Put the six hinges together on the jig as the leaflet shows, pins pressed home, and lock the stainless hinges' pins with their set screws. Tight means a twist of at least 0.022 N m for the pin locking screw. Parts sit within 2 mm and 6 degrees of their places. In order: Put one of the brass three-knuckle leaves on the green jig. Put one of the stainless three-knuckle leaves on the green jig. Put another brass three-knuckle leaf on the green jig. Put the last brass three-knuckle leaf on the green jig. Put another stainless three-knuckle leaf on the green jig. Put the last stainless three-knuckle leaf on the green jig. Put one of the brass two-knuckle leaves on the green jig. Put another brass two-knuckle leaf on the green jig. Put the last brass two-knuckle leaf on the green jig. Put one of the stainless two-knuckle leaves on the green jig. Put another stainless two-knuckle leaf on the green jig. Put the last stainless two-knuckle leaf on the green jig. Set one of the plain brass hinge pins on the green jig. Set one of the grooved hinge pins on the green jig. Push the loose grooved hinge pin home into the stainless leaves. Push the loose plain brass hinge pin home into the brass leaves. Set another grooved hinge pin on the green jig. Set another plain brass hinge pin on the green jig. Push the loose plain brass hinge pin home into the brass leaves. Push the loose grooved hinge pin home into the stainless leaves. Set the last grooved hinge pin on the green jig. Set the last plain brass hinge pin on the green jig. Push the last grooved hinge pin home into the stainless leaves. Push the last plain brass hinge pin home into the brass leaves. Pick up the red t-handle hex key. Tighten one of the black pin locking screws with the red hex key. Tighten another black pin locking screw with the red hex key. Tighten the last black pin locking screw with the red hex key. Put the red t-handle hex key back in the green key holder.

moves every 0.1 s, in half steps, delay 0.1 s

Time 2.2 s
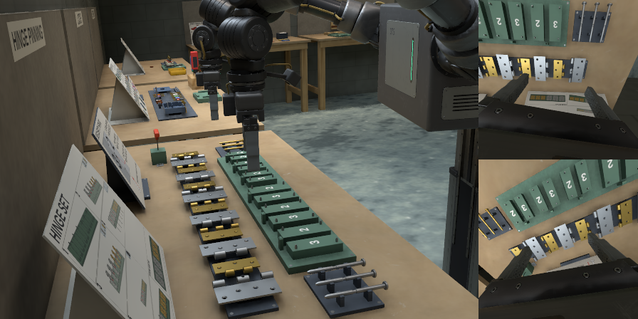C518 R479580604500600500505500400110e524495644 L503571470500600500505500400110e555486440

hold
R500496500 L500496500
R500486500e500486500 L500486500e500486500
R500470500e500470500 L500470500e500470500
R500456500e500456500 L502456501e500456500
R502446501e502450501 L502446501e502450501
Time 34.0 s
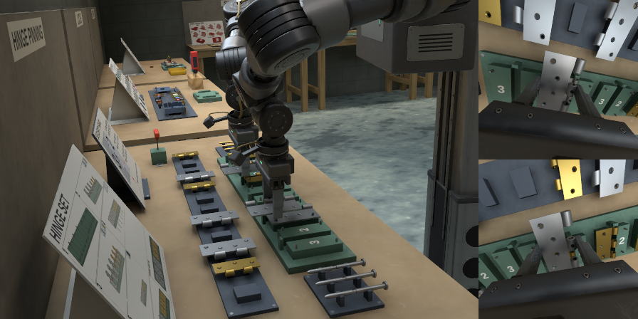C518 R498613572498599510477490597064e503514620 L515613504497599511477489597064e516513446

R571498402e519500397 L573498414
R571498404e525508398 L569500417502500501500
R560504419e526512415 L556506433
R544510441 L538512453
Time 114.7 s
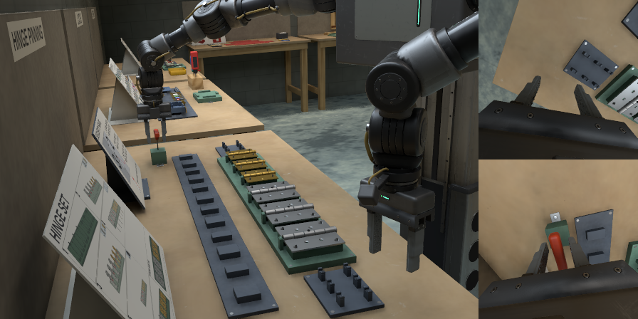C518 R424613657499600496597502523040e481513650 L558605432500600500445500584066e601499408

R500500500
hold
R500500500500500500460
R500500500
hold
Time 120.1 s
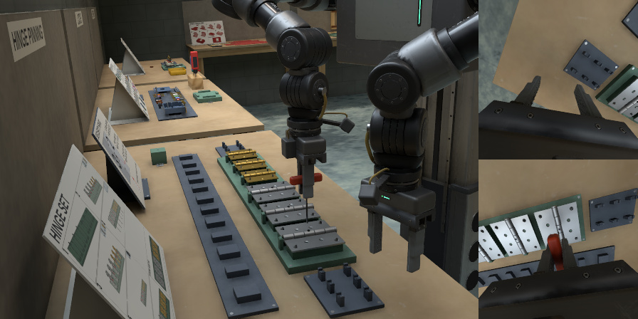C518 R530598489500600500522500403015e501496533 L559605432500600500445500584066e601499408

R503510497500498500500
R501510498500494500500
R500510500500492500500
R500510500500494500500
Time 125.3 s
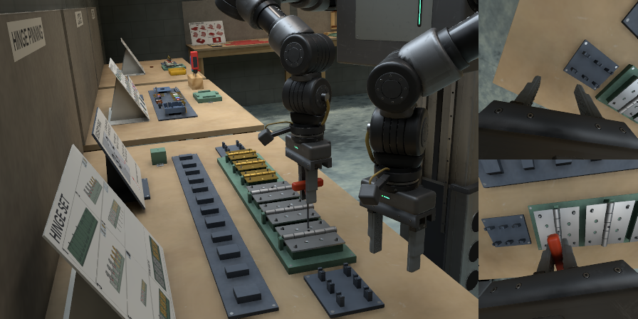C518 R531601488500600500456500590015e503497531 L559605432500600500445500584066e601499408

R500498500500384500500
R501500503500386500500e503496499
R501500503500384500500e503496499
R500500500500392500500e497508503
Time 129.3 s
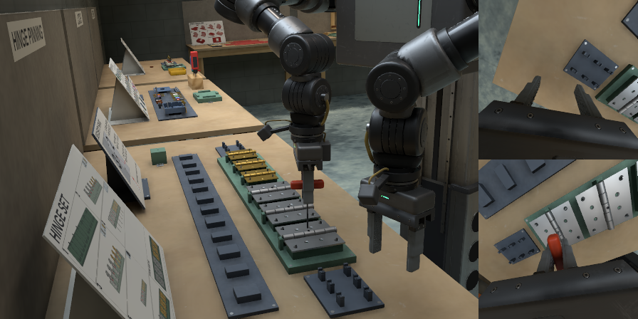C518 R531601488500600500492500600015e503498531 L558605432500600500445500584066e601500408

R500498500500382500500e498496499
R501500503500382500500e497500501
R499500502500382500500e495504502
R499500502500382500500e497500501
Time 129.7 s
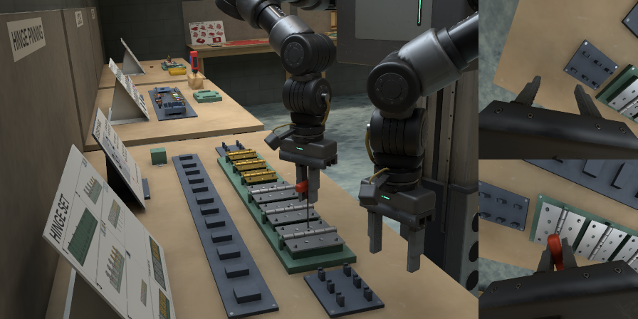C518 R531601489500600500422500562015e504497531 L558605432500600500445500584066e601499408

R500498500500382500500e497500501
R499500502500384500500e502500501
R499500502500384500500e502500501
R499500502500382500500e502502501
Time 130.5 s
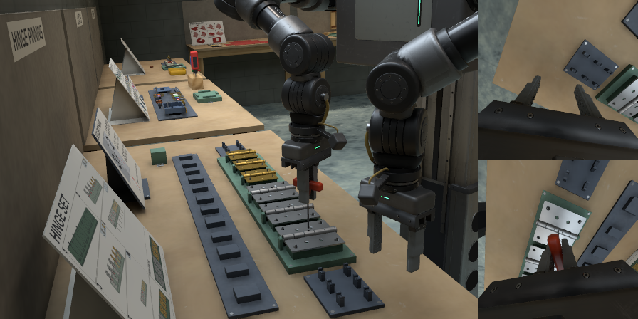C518 R531601489500600500443500418015e503497531 L558605432500600500445500584066e601500408

R497500501502382501500e501500498
R498500499500382500500
R498500499500382500500
R500500500500390500500
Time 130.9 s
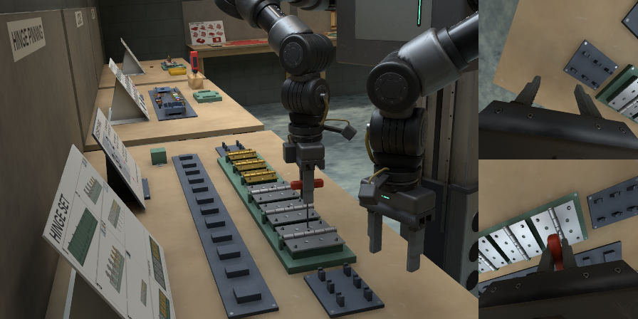C518 R530601489500600500520500402015e503496531 L558605432500600500445500584066e601499408

R501498498500426500500
hold
R500500500500494500500
R499500502
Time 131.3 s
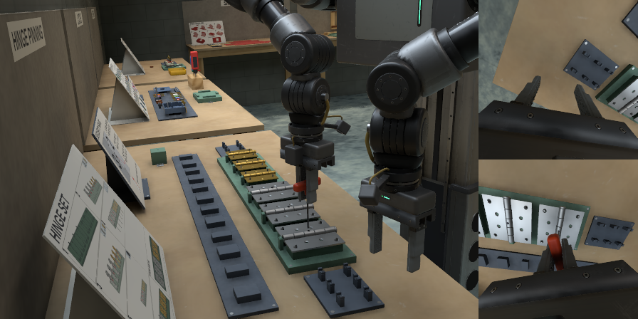C518 R531601488500600500559500419015e506492529 L559605432500600500445500584066e601499408

hold
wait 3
R499500502
hold
hold
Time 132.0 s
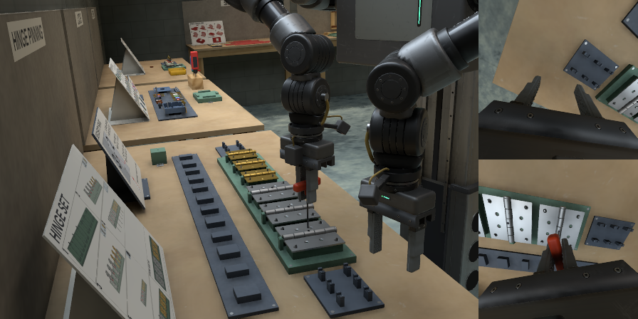C518 R531601489500600500559500419015e506492529 L558605432500600500445500584066e601499408

hold
hold
R502504501500504500500
R500508500
R500510500500508500500
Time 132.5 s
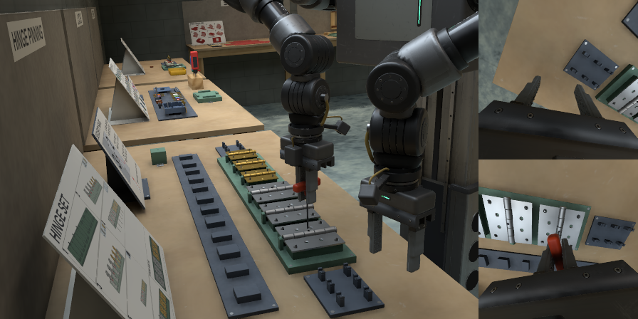C518 R531602489500600500558500418015e505492530 L558605432500600500445500584066e601499408

R500508500500540500500
R502504501500578500500
R502504501500602500500
R500504500498608499500
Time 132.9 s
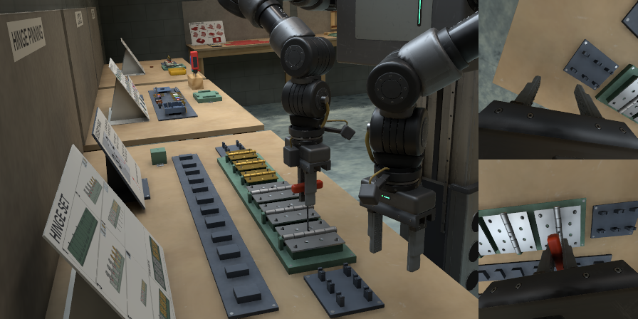C518 R531602489499600500526500403015e505495530 L559605432500600500445500584066e601499408

R500504500498608499500
R500504500498608499500
R500504500500608500500
R500504500500608500500
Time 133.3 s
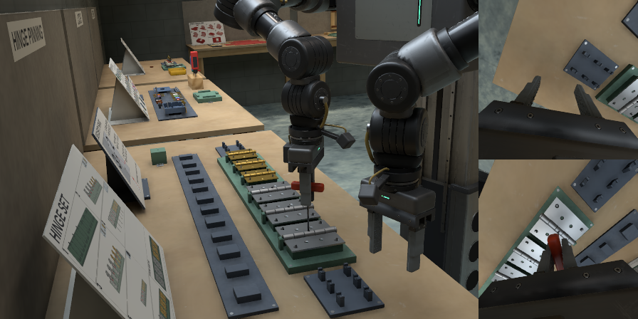C518 R531602489500600500455500411015e502501532 L558605432500600500445500584066e601499408

R500504500500608500500
R500504500499608502500
R500504500499610502500
R500504500497610501500e499518502
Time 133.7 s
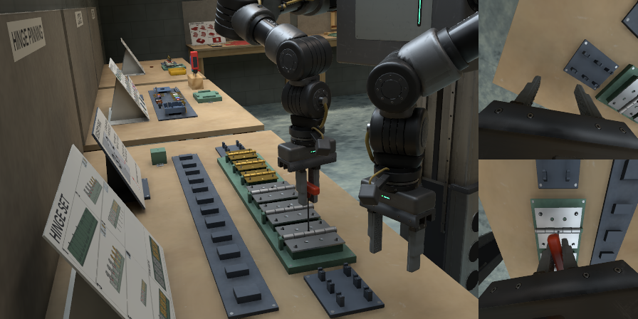C518 R531602489500600501407500464015e500507534 L558605432500600500445500584066e601499408

R500504500498608499500
R498504499500608500500e500500500
R498504499500608500500
R498504499499606502500e502494496
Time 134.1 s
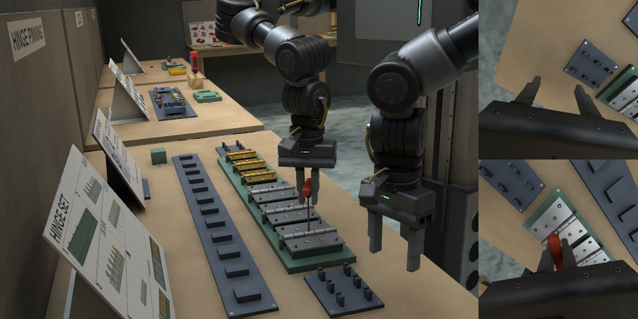C518 R531603489500600500407500537015e500510535 L558605432500600500445500584066e601499408

R500504500499588502500
R498504499500570500500
R497502501500558500500e503504497
R497502501500552500500e505490493
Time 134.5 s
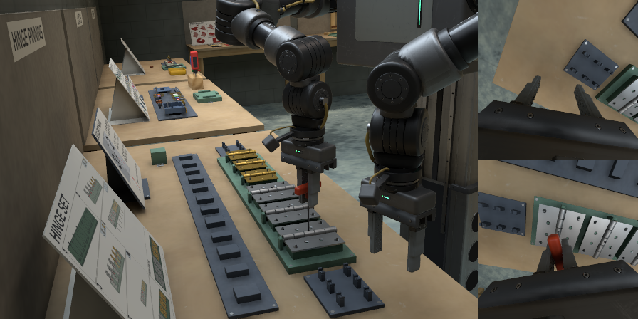C518 R531603488500600500442500581015e500510535 L559605432500600500445500584066e601500408

R497502501500534500500
hold
hold
hold
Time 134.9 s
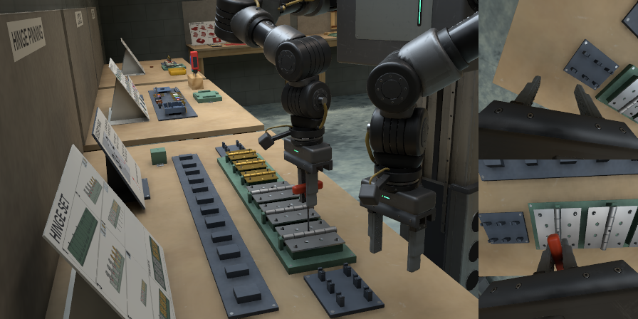C518 R531603488501600500459501591015e500509535 L559605432500600500445500584066e601499408

R497502501501538503500
R497502501501574503500e503504497
R497502501502594501500e504502495
R497502501500594500500e501502498
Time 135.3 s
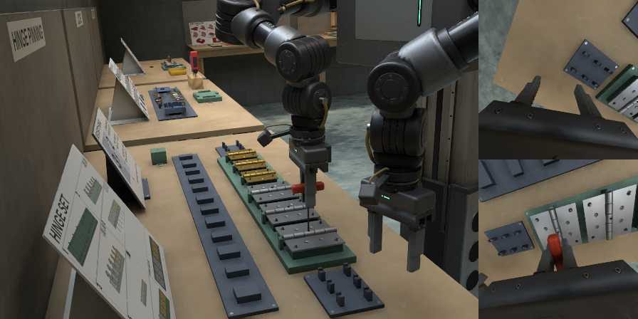C518 R531603488500600500489500599015e500510535 L559605432500600500445500584066e601499408

R497502501499582502500e501498498
R497500501499566502500e501492498
R497500501502556501500
R497500501502552501500
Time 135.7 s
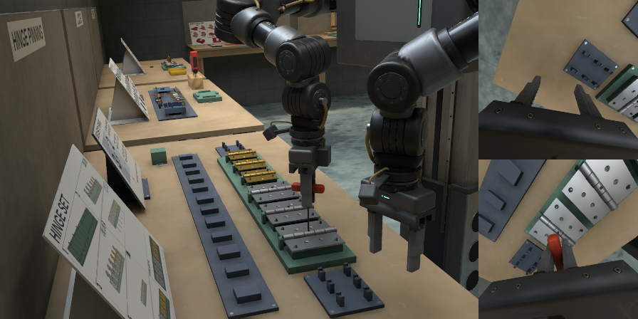C518 R531603488501600499541500591015e500510535 L558605432500600500445500584066e601500408

R497500501502536501500
hold
R499500502500494500500
hold
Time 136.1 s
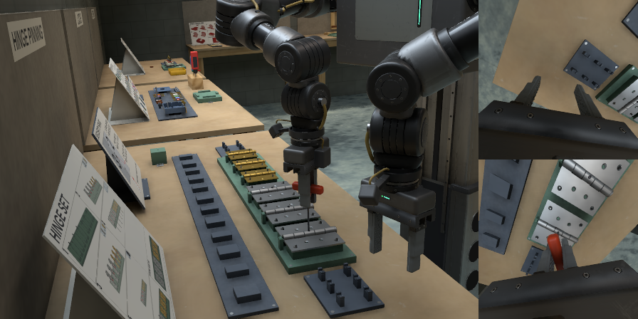C518 R531603488501600500558499582015e500511535 L558605432500600500445500584066e601500408

hold
hold
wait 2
R497502501501496503500
R497502501501472503500
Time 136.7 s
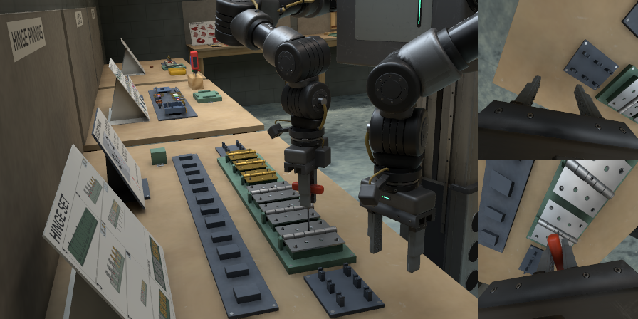C518 R531603488501600500555500584015e500511535 L558605432500600500445500584066e601500408

R497502501501450503500
R497502501499458502500
R497500501
R497496501
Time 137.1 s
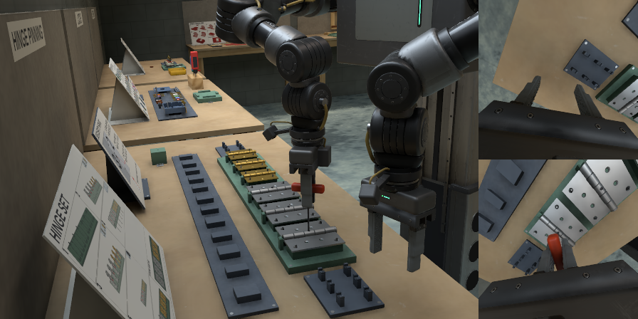C518 R531603488500600500533500594015e500509534 L559605432500600500445500584066e601500408

R497490501
R497488501
R500488500
R501492498
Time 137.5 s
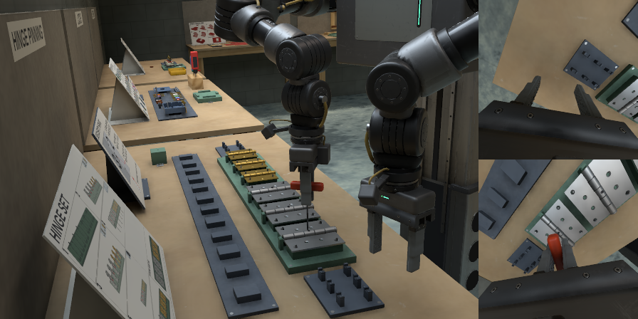C518 R531602488500600500532500595015e500508535 L558605432500600500445500584066e601500408

hold
R500498500
hold
hold
R499500506500484500500
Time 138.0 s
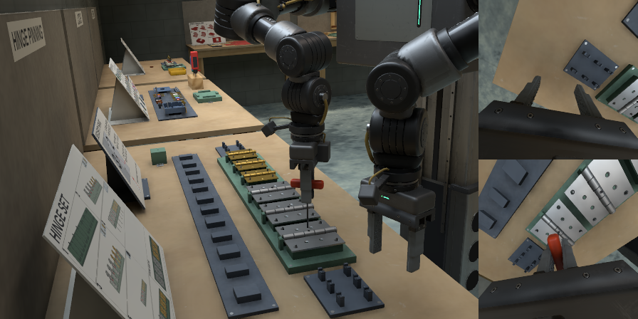C518 R531601488500600500532500595015e500507534 L558605432500600500445500584066e601500408

R497500512502464501500
R496498520502436501500
R494498528500412500500e488468508
R492498534501396498500e484466512
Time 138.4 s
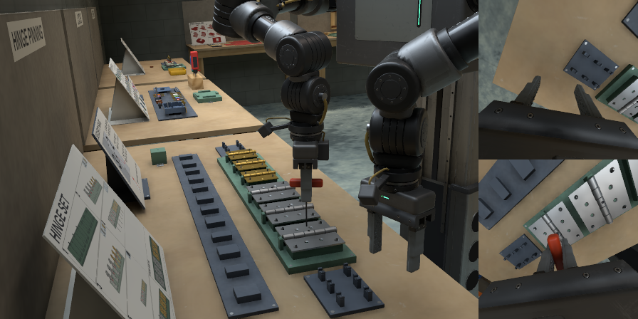C518 R530601490499600500509500600015e499506535 L558605432500600500445500584066e601500408

R491498535501390498500e484468512
R493498536501390498500e486470511 Le501502498
R492496534500390500500
R492498534500388500500
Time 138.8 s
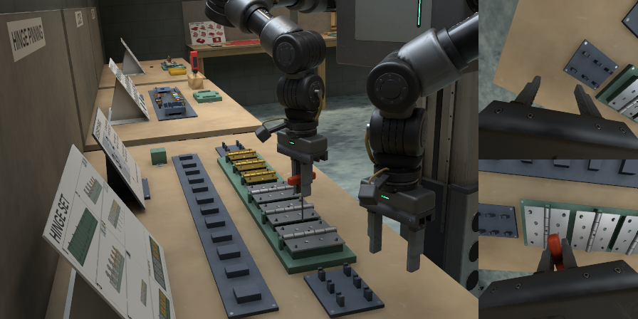C518 R529600497500600500440500580015e496499537 L558605432500600500445500584066e601500408

R494498534500388500500
R493498536501388498500
R491498535503388499500
R491498535502390501500e498468505
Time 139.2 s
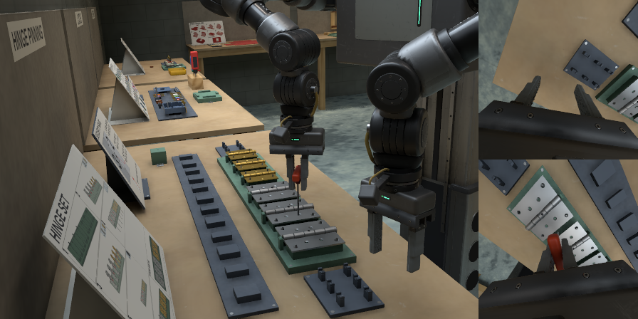C518 R527600504500600500401500515015e494493540 L558605432500600500445500584066e601500408

R492496534500388500500e489480515
R494496534501388498500e482492521
R492498534501390498500e486492518
R491498535501390498500e485494520
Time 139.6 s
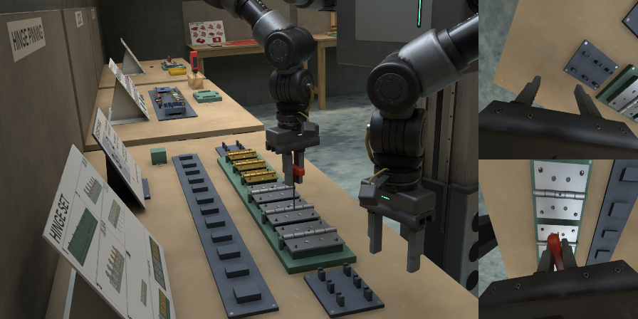C518 R526600510500600500418500442015e492490542 L559605432500600500445500584066e601500408

R491500535500388500500e481500522
R492498534500390500500e485494520
R493496530500398500500e481506524
R496498524501418498500e481514524
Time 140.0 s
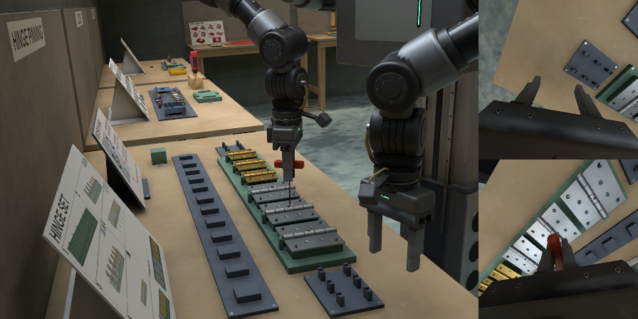C518 R524599517500600500481500402015e489488546 L558605432500600500445500584066e601500408

R496500518501444498500e489510515
R496500509502472501500
hold
R500498500500498500500
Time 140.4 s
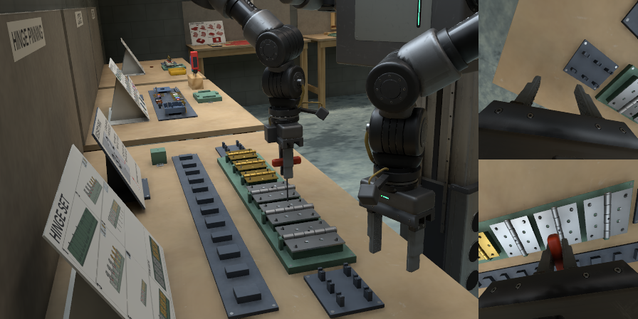C518 R523599521500600500523500403015e486490550 L558605432500600500445500584066e601500408

hold
hold
R500500500
hold
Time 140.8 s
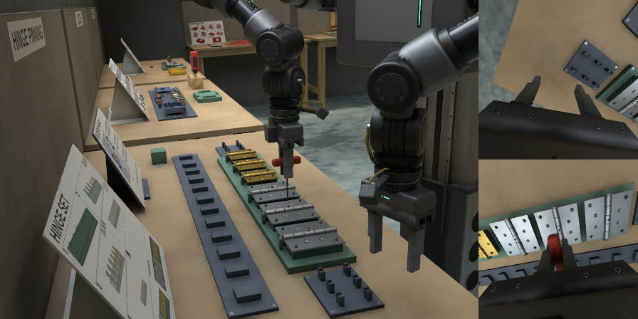C518 R523599521500600501524500403015e486489550 L558605432500600500445500584066e601500408

hold
hold
hold
R503502499
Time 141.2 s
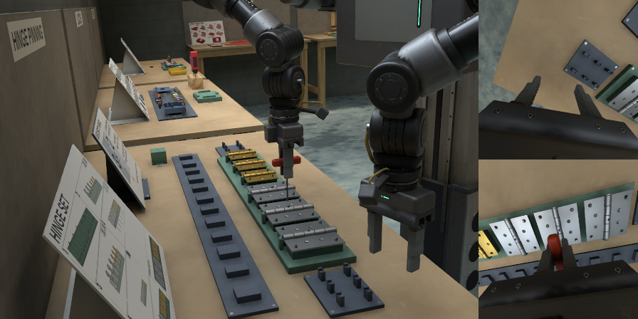C518 R523599521500600501524500403015e486489550 L558605432500600500445500584066e601500408

R503506497
R503508497499498502500
R501506498499496502500
R501508498500494500500
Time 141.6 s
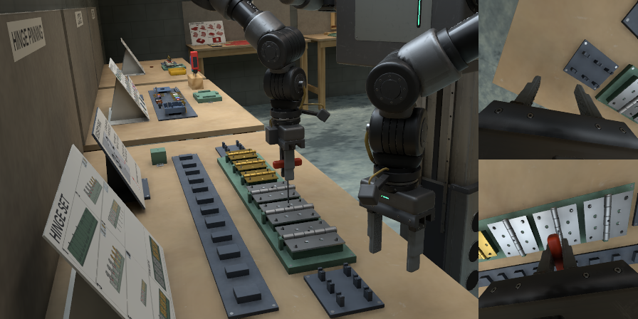C518 R523600520500600500525500403015e487490549 L558605432500600500445500584066e601500408

R501508498500494500500
R502510501
R500510500500506500500
R500508500498544499500
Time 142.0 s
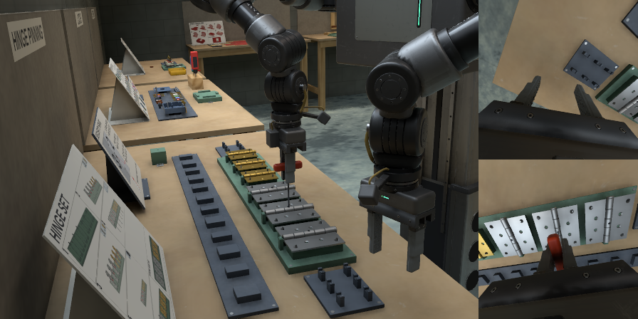C518 R524602520500600500527500404015e487492548 L558605432500600500445500584066e601500408

R500504500498584499500
R500504500498608499500
R498504499500614500500
R500504500500614500500e495518507 Le500502500
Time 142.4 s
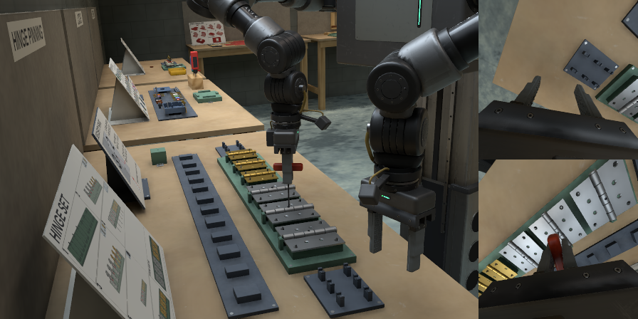C518 R524602520500600500472500404015e486495550 L558605432500600500445500584066e601500408

R500504500500614500500
R500504500499614502500
R500504500500614500500
R500504500498614499500
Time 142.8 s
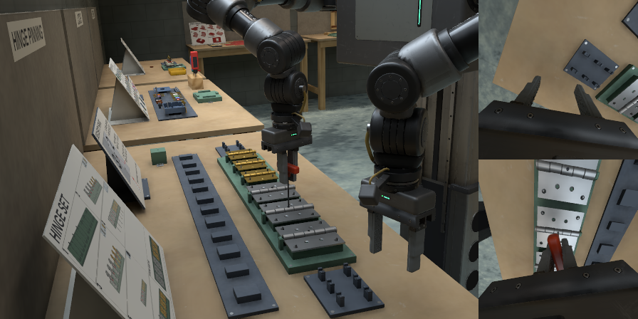C518 R523602520499600500413500451015e485498551 L559605432500600500445500584066e601500408

R500504500498616499500e493518510
R500504500498614499500
R500504500500614500500
R501504498500614500500
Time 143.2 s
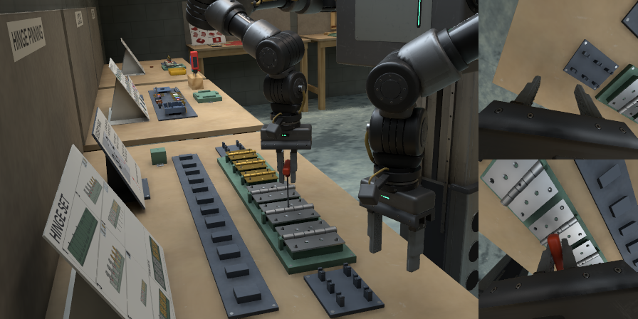C518 R523602520500600500404500527015e483501553 L558605432500600500445500584066e602500408

R501504498500616500500
R500504500498614499500e496518509
R500504500498614499500
R502504501498616499500
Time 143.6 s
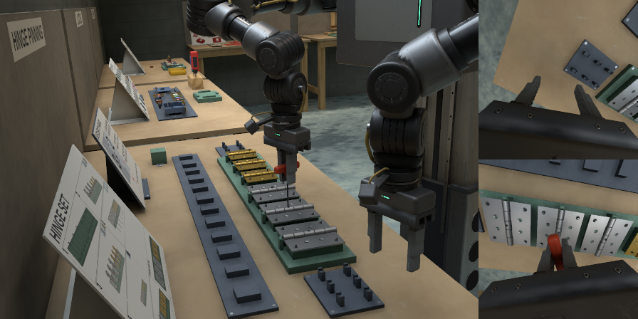C518 R523602520500600500451500587015e483505555 L558605432500600500445500584066e602500408

R502504501500614500500e498514505
R502504501498614499500e501494498
R501504498498614499500
R501504498498616499500
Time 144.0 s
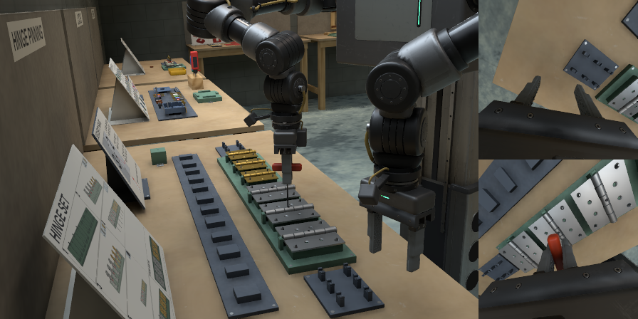C518 R523602520499600500526500597015e482507555 L558605432500600500445500584066e602500408

R501504498498616499500e497516507
R500502500498616499500e501494498
R500502500500616500500e502492495
R500502500500614500500
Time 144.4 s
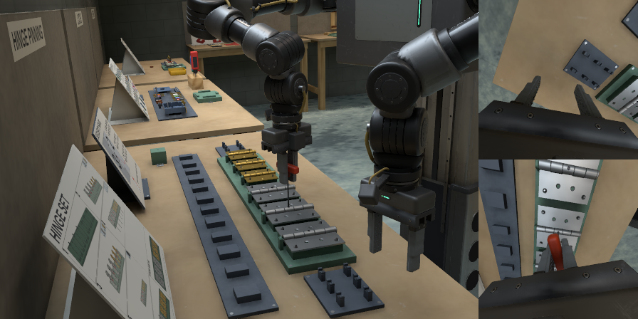C518 R523602520500600500587500549015e482507556 L558605432500600500445500584066e602500408

R500502500500608500500e498512505
R500502500498572499500
hold
hold
